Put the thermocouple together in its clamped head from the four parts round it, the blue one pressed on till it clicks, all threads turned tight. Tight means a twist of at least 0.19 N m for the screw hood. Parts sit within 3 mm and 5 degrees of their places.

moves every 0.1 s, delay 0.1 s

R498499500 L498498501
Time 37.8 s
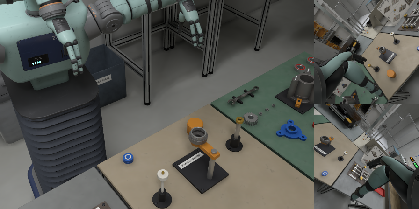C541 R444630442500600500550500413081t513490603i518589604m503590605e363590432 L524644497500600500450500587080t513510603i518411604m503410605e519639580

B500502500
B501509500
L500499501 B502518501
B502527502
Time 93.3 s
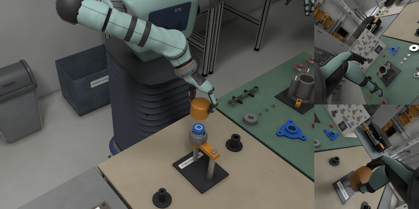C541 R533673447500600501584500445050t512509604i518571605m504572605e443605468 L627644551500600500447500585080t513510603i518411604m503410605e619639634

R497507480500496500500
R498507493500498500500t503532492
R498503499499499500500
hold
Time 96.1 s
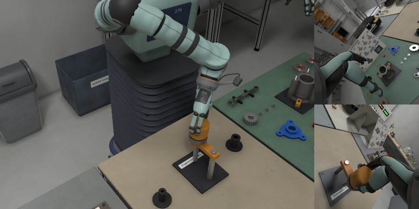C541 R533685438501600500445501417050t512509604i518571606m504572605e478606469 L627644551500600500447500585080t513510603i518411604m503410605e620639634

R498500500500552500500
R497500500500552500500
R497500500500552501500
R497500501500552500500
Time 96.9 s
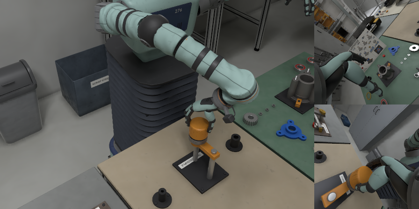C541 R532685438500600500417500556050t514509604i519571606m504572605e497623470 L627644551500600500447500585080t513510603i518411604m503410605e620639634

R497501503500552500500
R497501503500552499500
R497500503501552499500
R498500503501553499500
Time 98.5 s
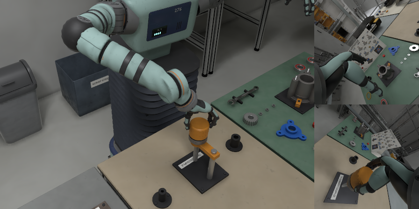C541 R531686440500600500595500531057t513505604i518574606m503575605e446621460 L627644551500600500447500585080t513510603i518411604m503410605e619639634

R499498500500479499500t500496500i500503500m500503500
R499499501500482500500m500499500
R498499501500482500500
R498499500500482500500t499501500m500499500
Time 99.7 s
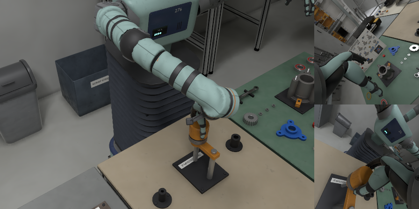C541 R531686438501600500469500595065t512501605i518578606m503578605e484630462 L627644551500600500447500585080t513510603i518411604m503410605e619639634

R500498500499445500500
R499498500499445501500
R498498500499446501500
R499498500499446500500
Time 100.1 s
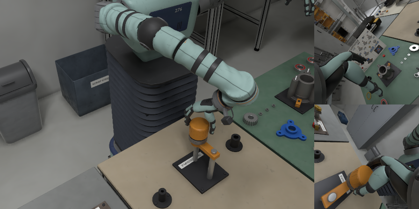C541 R532686438500600501409500542065t512501605i518578606m503578605e496625469 L627644551500600500447500585080t513510603i518411604m503410605e619639634

R499498500499446500500
R499498500499446500500
R500498501499446500500
R500498502500447500500
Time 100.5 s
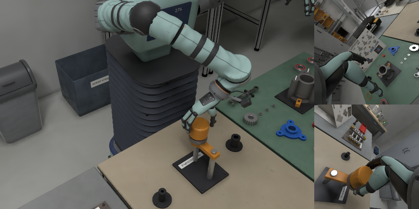C541 R532685438500600500408500461065t512501605i518578606m503578605e491614471 L627644551500600500447500585080t513510603i518411604m503410605e619639634

R500499502500447499500t500503500i500498500m500497500
R500499501500447499500t500505500i500496500m500495500
R499498502500448500500i500496500m500495500
R498498502500456500500t500505500i500496500m500495500
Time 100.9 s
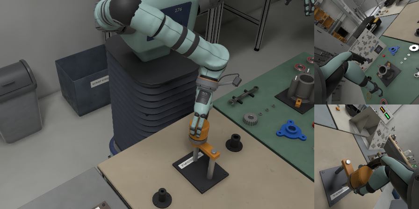C541 R533686439500600500466500406059t512504605i518575606m503575605e478606469 L627644551500600500447500585080t513510603i518411604m503410605e619639634

R498499501501467499500t500505500i500496500m500501500
R499499501501482499500i500501500m500501500
Rt500505500i500497500m500498500
Rt501516499i499489500m501492499
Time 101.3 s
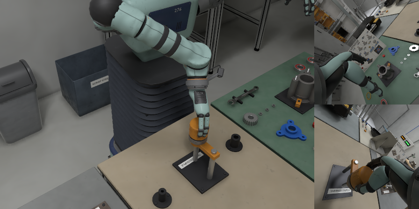C541 R533686439500600500507500400055t513507605i518574606m503575605e466605467 L627644551500600500447500585080t513510603i518411604m503410605e619639634

R499499500500500500500t501526495i499481498m501488498
Rt502529494i499480498m501487498
R498498500500502500500t501530493i499480497m501486498
R498498500500513500500
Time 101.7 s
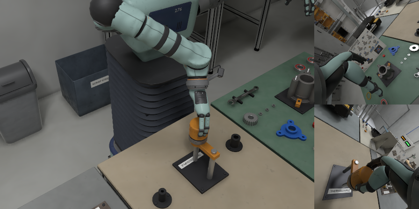C541 R533686439500600500507500400050t513509605i518571606m503573605e465605467 L627644551500600500447500585080t513510603i518411604m503410605e619639634

R498499499500526499500
R498499499500539499500
R497499499500548500500
R497499499500551501500
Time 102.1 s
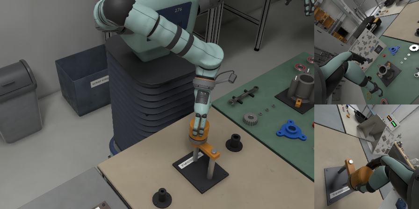C541 R533686438501600500462501407050t513509605i519571605m503573605e474606468 L628644551500600500447500585080t513510603i518411604m503410605e619639634

R497499500500550501500
R496499501500550500500
R496499501499551500500
R496499502499551500500
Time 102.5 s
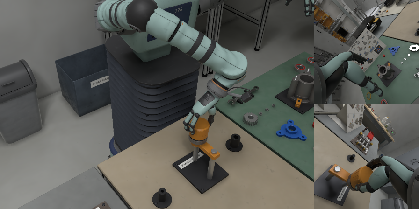C541 R532686438500600500408500461050t514509605i519570605m504572605e488611471 L627644551500600500447500585080t513510603i518411604m503410605e619639634

R497499502500550500500
R497499502500550500500
R497499503500550500500
R497499503500551500500
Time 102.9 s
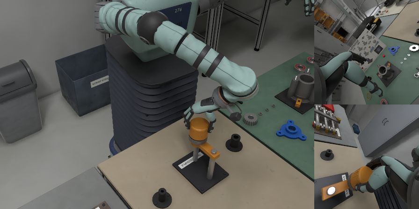C541 R532686437500600500407500537050t514509605i519570605m504572605e496621471 L627644551500600500447500585080t513510603i518411604m503410605e619639634

R498499503500551500500
R498499504500550500500
R498499504500548500500
R499499503500537500500t498530493
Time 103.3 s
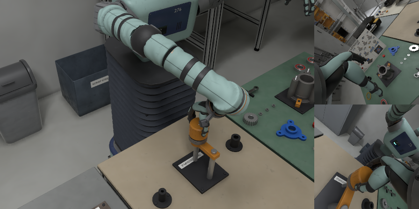C541 R531686438500600500459500591050t515509605i519570605m504572605e492629466 L627644551500600500447500585080t513510603i518411604m503410605e619639634

R499499503500524499500
R500498503500518499500
R500499503500517499500
R500499502500516499500
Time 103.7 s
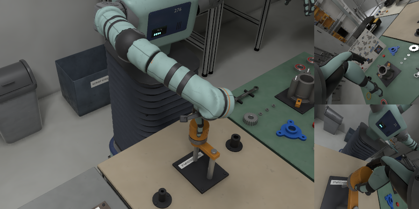C541 R531686438499600500497500600050t515509605i519570605m504572605e481629461 L627644551500600500447500585080t513510603i518411604m503410605e619639634

R500499502500518499500
R500499503499531499500
R501499503499542500500
R501498502500536499500t498531493i499483497
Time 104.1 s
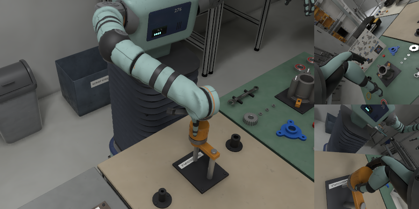C541 R531686439499600500536501593050t514508605i519569605m503572605e470629458 L627644551500600500447500585080t513510603i518411604m503410605e619639634

R501498501500524499500
R501499501500518499500
R501499501500517499500
R501498501500516499500
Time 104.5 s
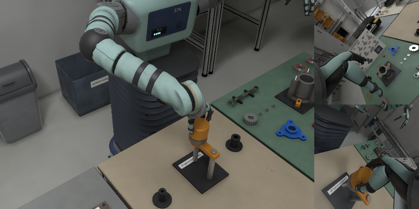C541 R531686439500600500568500573050t513508604i519569605m504572605e458628457 L627644551500600500447500585080t513510603i518411604m503410605e619639634

R501498501500519500500
R501499500499531500500
R501499500499542500500t500524496i498488499m500491499e477482508
R501499500499541500500t500508500i499496500m500497500
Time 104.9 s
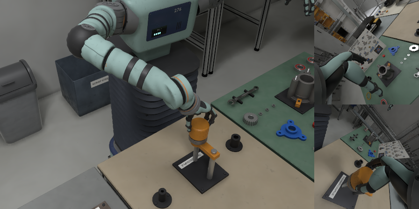C541 R531686440499600500591500541050t512508604i520569605m504572605e450625458 L627644551500600500447500585080t513510603i518411604m503410605e619639634

R501499500500533499500t500499500i500501500m500501500
R500499500500518499500t500499500i500501500m500501500
R499499500500504500500t500499500i500502500m500502500
R498499500500488500500t500499500i500502500m500503500
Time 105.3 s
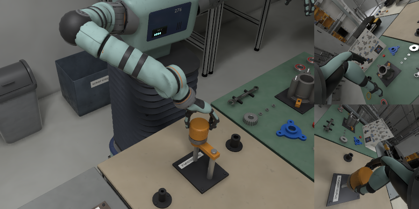C541 R532686440500600500600500503054t512505604i520571605m504573605e445617462 L627644551500600500447500585080t513510603i518411604m503410605e620639634

R498498500500473500500t500495500i500505500m500505500
R497499500500460500500t500493500i499507500m500506500
R497499500500451500500t501496500i499505500m500503500
R498499500500447500500t501500500i499502500m499500500
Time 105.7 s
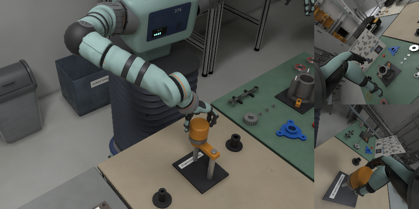C541 R531686439500600499588501547066t512499605i519577606m504579605e448623459 L627644551500600500447500585080t513510603i518411604m503410605e620639634

R499499500501447500500i499500500m500499500
R499499500501447501500
R499499500500446501500t500501500
R499498500499446501500
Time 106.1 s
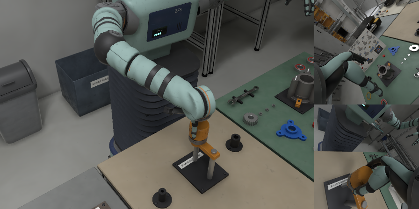C541 R531686439501600500526500597065t513500605i518578605m504578605e467629457 L627644551500600500447500585080t513510603i518411604m503410605e620639634

R500498500499447501500
R500498500499447501500
R500498501499447501500
R500498501499447501500
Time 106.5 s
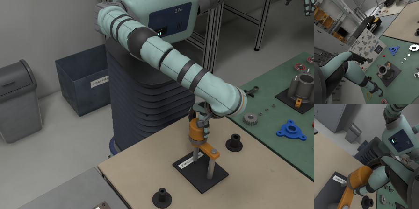C541 R531686438502600501448500585064t513501605i518578605m504578605e489630464 L627644551500600500447500585080t513510603i518411604m503410605e620639634

R499498500499447501500
R498497499499446501500
R499497500498446501500
R500498500499447500500
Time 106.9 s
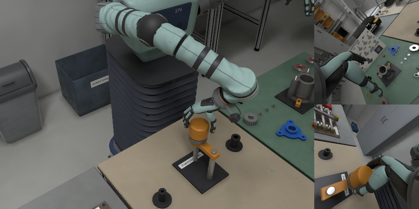C541 R532686438500600501402500521064t513501605i518578605m504578605e496623470 L627644551500600500447500585080t513510603i518411604m503410605e620639634

R500498500500448500500
R500498501499447500500
R499498502499447499500t500502500i500498500m500497500
R499498502500448499500t500505500i500496500m500495500
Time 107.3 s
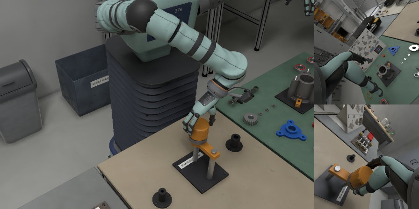C541 R533686438500600500418500443064t513501605i518578605m504578605e489612471 L627644551500600500447500585080t513510603i518411604m503410605e620639634

R499498502500450500500i500496500m500495500
R499499502500457500500t500505500i500496500m500495500
R499499501501467499500t500504500i500495500m500498500
R500498501501482499500t500504500i500501500m500500499
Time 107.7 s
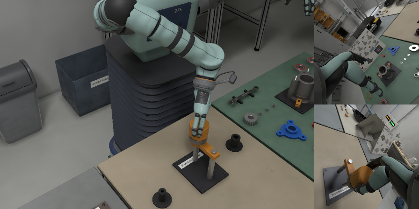C541 R533686439500600500475499403055t513506605i518574605m503574606e475606468 L627644551500600500447500585080t513510603i518411604m503410605e620639634

R500498501500494500500t500505500i500497500m500498500
Rt500516498i500489499m500493499
Rt501527495i499481498m500489498
R498499500500503499500t502529494i499480498m501488498
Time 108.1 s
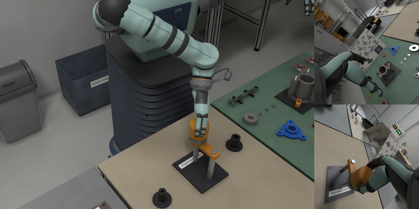C541 R533686439500600500486500401052t513509604i518572605m503574605e471606468 L627644551500600500447500585080t513510603i518411604m503410605e620639634

R498499500500514499500t502530493i499479497m501486498
R498499500500527500500m501486498
R498499499500540500500
R497499499500549500500t502530493
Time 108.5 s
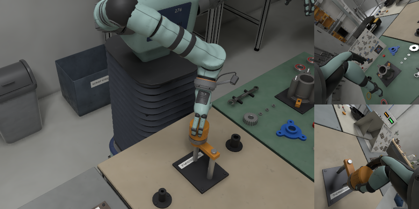C541 R533686438500600500458500409050t513509604i519571605m503573605e476606469 L627644551500600500447500585080t513510603i518411604m503410605e620639634

R497499500500552500500
R497499500500553500500
R497499501500553500500
R497499501500552500500
